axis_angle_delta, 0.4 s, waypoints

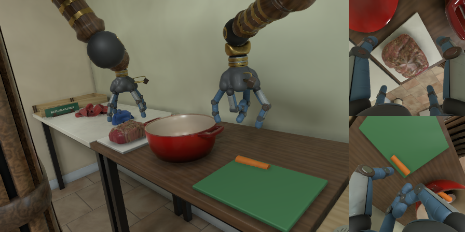R 566 -149 166, 0 1 -100, -20 98 1, 125, tips 0 -60 179, -25 0 114, 0 84 179, 6 0 165. L 441 436 145, 0 0 -100, 23 -97 0, 195, tips 0 110 179, 110 0 179, 0 -110 179, -110 0 179. Base. Camera -51 -647 416, 56 79 -26, 79 -60 -11

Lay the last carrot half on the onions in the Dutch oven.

right position: 2.1 -5.3 -6.4; rotation: -0.07 -0.03 -1.00 2.9; gripper: 12.5; thumb: 0.0 0.1 0.0; index: 0.0 0.0 0.0; middle: 0.0 0.0 0.0; ring: 0.0 0.0 0.0
left position: 0.0 0.0 0.0
base: 0.0 0.0 0.0
